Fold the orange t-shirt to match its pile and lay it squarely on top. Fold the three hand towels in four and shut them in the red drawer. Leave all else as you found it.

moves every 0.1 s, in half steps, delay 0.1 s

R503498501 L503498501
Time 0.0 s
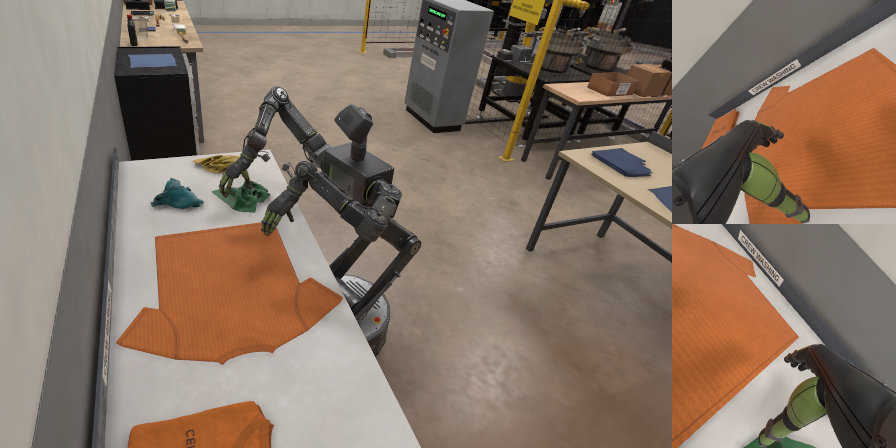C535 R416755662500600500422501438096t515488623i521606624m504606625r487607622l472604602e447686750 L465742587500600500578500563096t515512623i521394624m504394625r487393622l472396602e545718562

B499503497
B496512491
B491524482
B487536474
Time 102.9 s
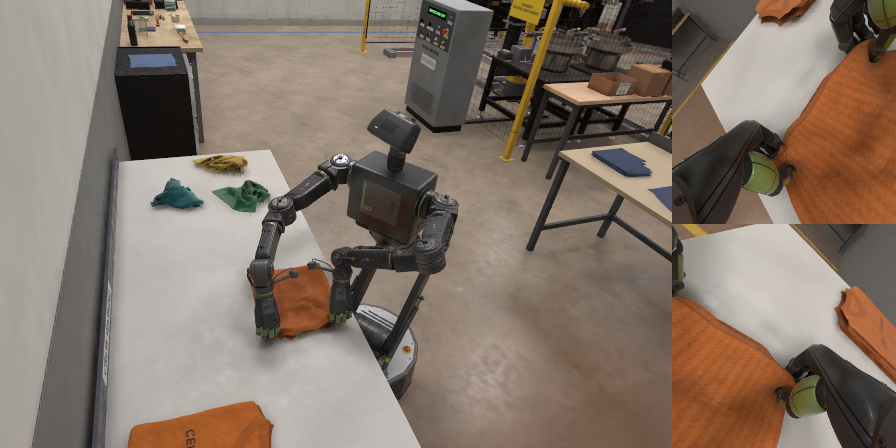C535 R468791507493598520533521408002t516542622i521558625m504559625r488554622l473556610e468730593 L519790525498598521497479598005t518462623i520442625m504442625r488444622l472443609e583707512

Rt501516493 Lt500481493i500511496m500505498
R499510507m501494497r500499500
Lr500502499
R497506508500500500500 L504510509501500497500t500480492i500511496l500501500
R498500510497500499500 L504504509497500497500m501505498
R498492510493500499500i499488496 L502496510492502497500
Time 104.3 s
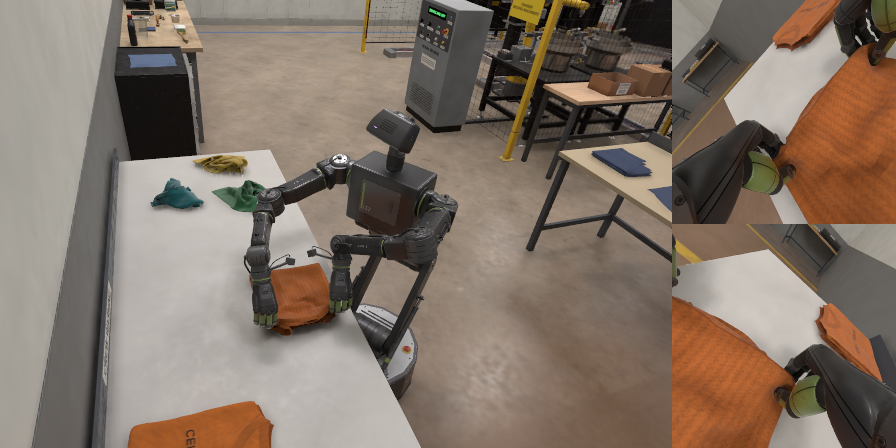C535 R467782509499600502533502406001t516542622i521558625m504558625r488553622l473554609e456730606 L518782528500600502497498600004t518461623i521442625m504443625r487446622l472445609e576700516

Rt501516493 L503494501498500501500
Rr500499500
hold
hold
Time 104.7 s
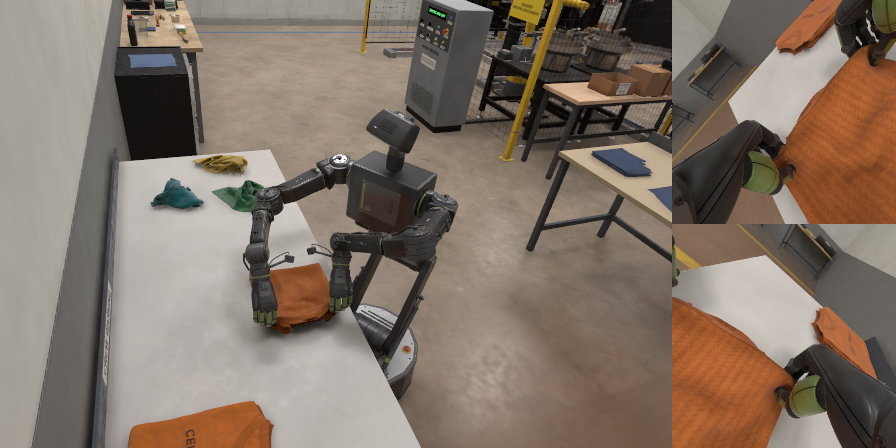C535 R467781509500600500533500406001t516542622i521558625m504558625r488553622l473554609e456730607 L518781528500600500498500600004t518461623i521442625m504443625r487446622l472446609e575699516

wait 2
R502490504 L502492504498500501500t500480492
R501482506497500499500 L501484506496500500500
R499474512495500498500 L498474510496500500500
R498468514495500498500 L497468512496500500500m500506498r500502499
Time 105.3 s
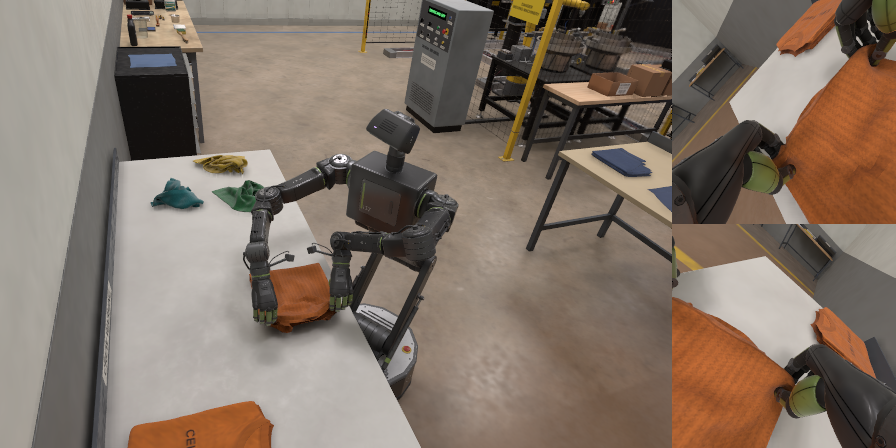C535 R467780510500600499533499406001t516542622i521558625m504558625r488552622l473554609e455730608 L518780528500600499497501600004t518461623i521442625m504443625r487446622l472446609e575699517

R497464512495500498500 L498464514494500501500
R497464512495500498500 L499466513493500499500
R499466513495500498500 L499466512493500499500i499514495
R499464513493500499500 L499464512494500501500e490476513
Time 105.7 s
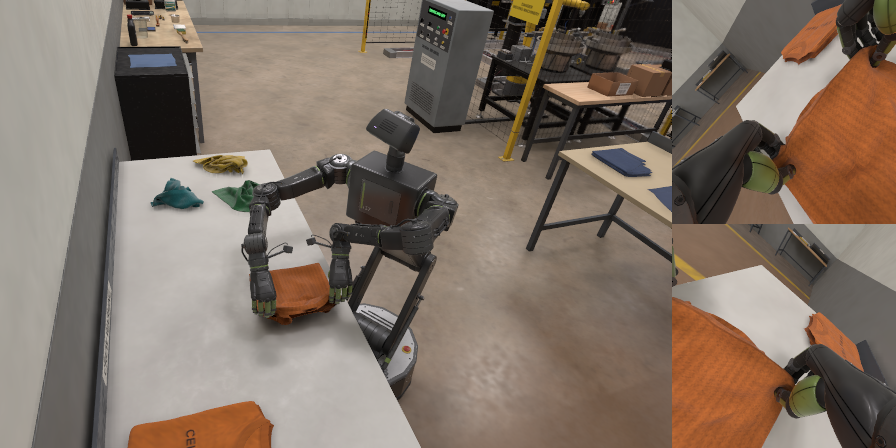C535 R466773512502600495533495406001t516542622i521558625m504558625r488552622l473554609e452728612 L517773531500600495498505600003t518461623i521442625m504443625r487447622l472446609e573695519

R499464512493500499500 L499466513494500501500e492476512
R497464512495500498500 L499466512494500501500e492480512
R499466513495500498500 L499468513496500500500l500501500e492482512
R499466512495500498500 L499466512494498501500
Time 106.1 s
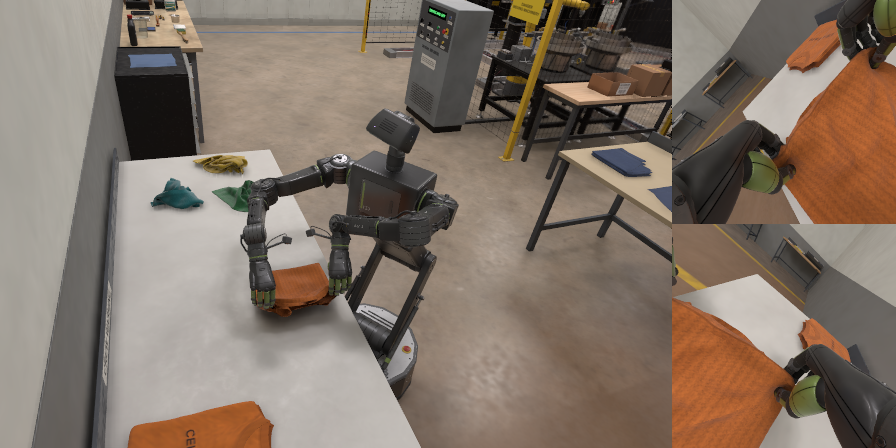C535 R465766515503599490533490406001t516542622i521558625m504558625r488552622l473554609e450726616 L516766533500599490498510599003t518461623i521442626m504443625r487447622l472446609e571690521

R500472509 L500472509
R500480509497500499500i499487495 L501480506497500499500
R502488504 L502488504
R503494501 L503494501498500501500
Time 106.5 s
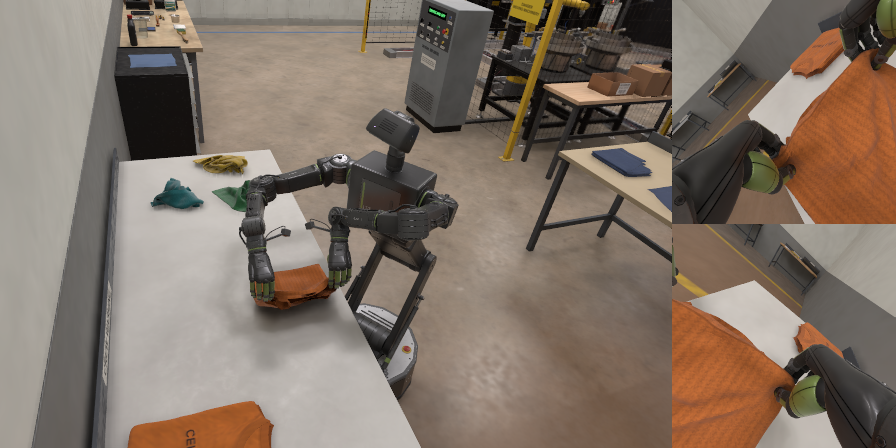C535 R464760517504599487533487407000t516542622i521558625m504558625r488552622l473554609e448725619 L516760535501599487497513599003t518461623i521442626m504443625r487447622l472447609e570687523

L503498501
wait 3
R504498500 L504498500
hold
hold
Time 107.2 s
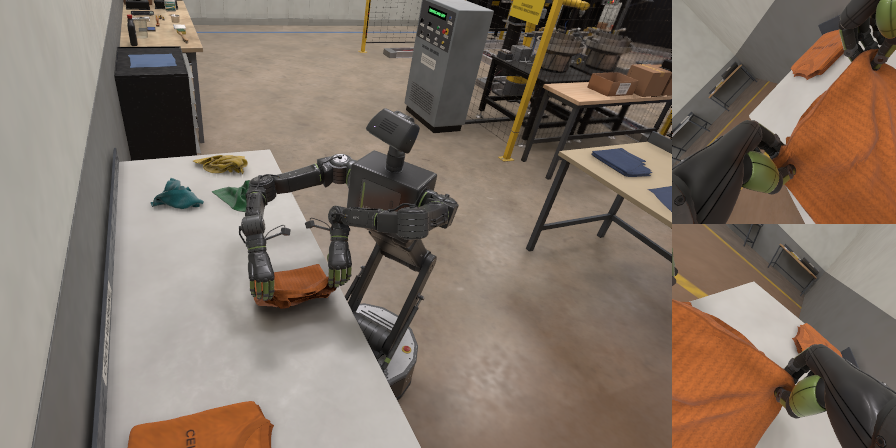C535 R464760517505599487533486407000t516542622i521558625m504558625r488552622l473554609e448725619 L516760535500599486497514599003t518461623i521442626m504443625r487447622l472447609e570686524

hold
R502484504496500500500 L502486505497500499500
R500468509493500499500 L500470511494500496500
R498450516490500498500 L496452517491500495500
R496440521488500497500 L494440522489500494500t500480492e485452540
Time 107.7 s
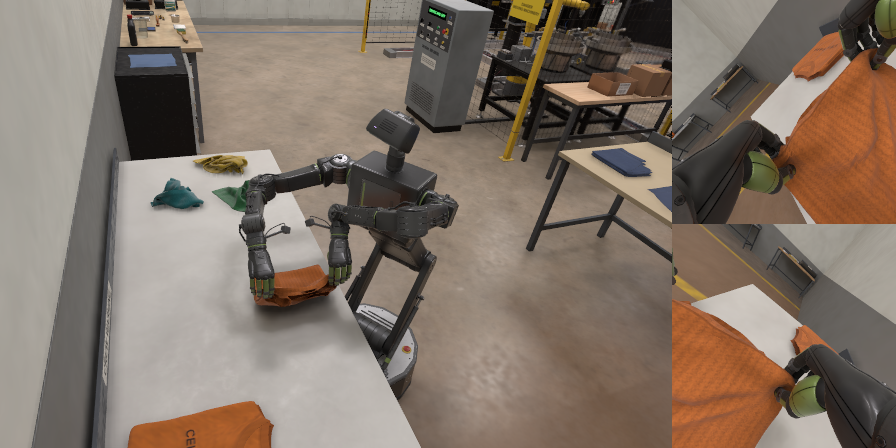C535 R464757517505599485533484407000t516542622i521558625m504558625r488552622l473554609e447724621 L516757536502599484497516599003t518461623i521442626m504443625r487447622l472447609e569685525

R496434521487500495500e490482526 L496436521488498492500e486430557
R497434519487500495500 L496436517487498490500e489434555
R498434514487500495500 L497436512488500492500e494454542
R499434512487500495500 L500434509486502493500e498478521
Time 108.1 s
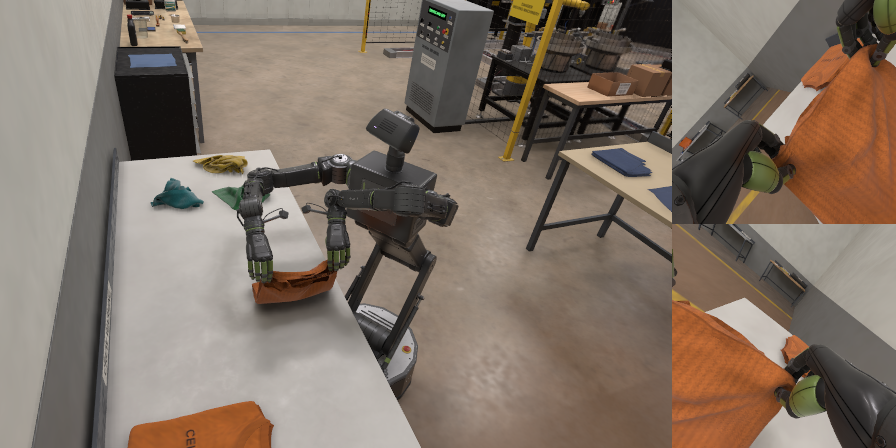C535 R463746521508597477532475409000t516542622i521558625m504558625r488552622l473554609e445721627 L514746539507597477498523597003t518461624i521442626m504443625r487447622l472447609e566672535

R500432511488500497500 L502432504487502495500e500492509
R502428510488502497500 L502432504487502495500r500502500e504484514
R500428509485504496500 L502430504485502496500
R500430511485502496500 L502430505485502496500m501506497
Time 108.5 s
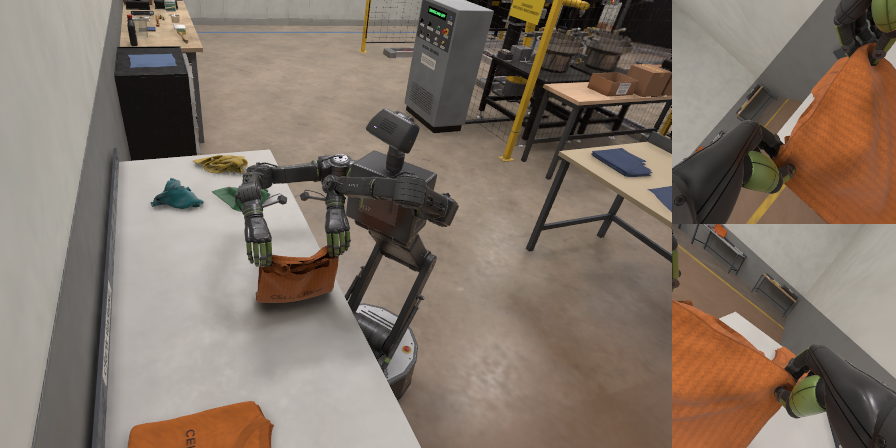C535 R462729523511593466530464412000t516542622i521558625m504558625r488552622l473554609e443718631 L514730541512593466501534594003t518460624i521441626m504443625r487448622l472447609e566668539

R500434511487502495500 L502434504485502496500e512462532
R501438506487504495500 L503442501486504498500e514462533
R502446504488510497500 L505446496488510499500e524466520
R503448503488518499500 L508450488490518498500e537464514
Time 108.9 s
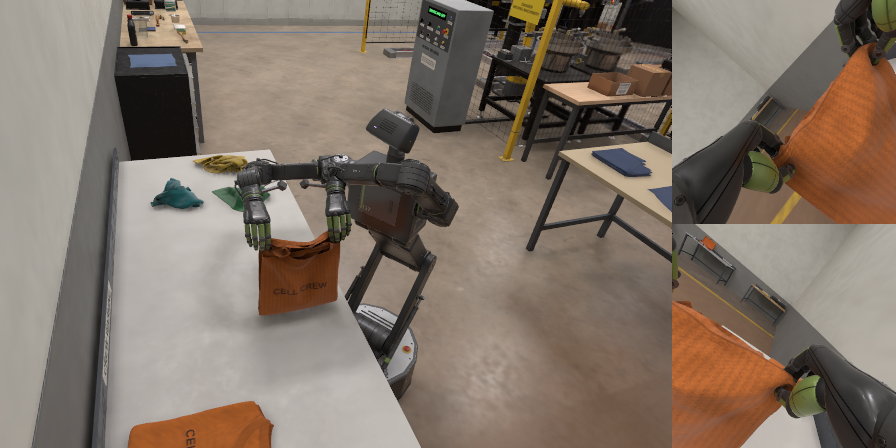C535 R462716524514589456527454415000t516543622i521558625m504558625r488552622l473554609e443715633 L514716541514589456504544590003t518460624i521441626m504443625r487448622l472447609e569660545

R506450504491520500500 L509452476490520498500e549462511
R504452505491520500500 L510454469491520500500e552472499
R504458505491520500500 L511458460491520500500e552484484
R503462503491522500500 L510462454491520500500
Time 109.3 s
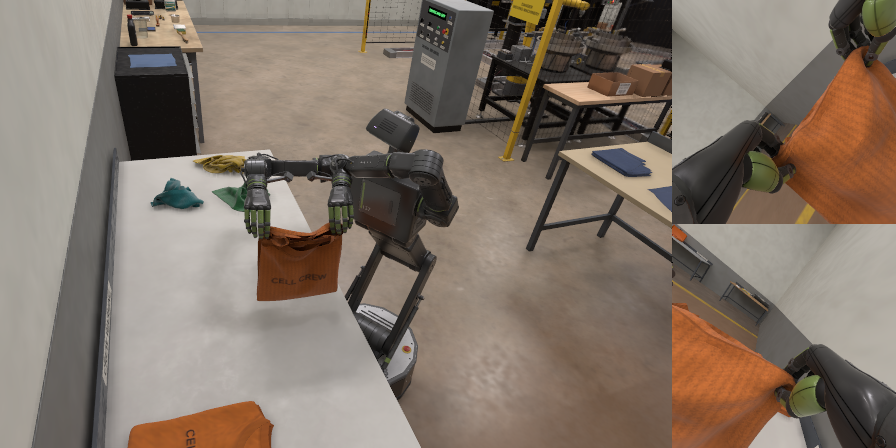C535 R461705525508585448515448416000t516543622i521558625m504558625r488552622l473554609e442711636 L515706536509585449517550585003t519460623i521441626m504443625r487448622l472447609e578653547

R503472503491520500500 L508470455491520500500
R503476503491520500500 L507476457491520500500
R505484502494520501500 L506484460492522501500
R507490501496522500500 L506490460495522502500
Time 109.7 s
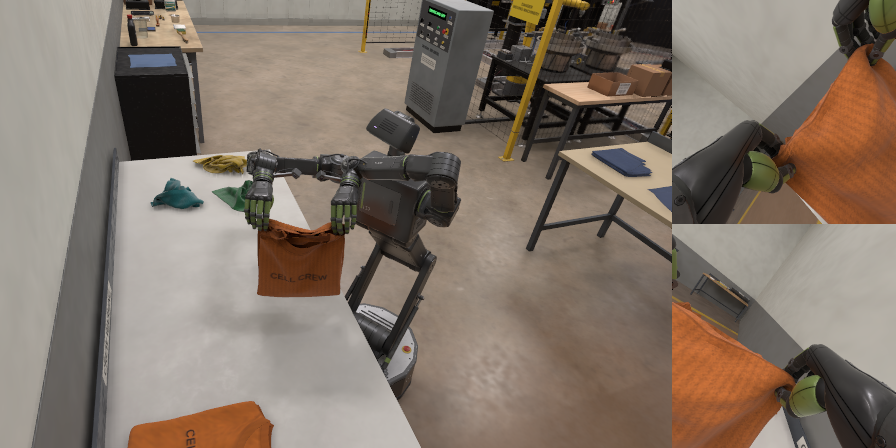C535 R461699525501581442501442419000t516543622i521558625m504558625r488552622l473554609e442708638 L516699526501582442530555578003t519460623i521441626m504443625r487449622l472447609e589652542

R508492499498522501500 L505492456496522502500
R508492494498522501500 L504492455496522502500
R510492493498522501500 L501494454496522502500
R510494493496522502500 L501494454498522501500e548522470
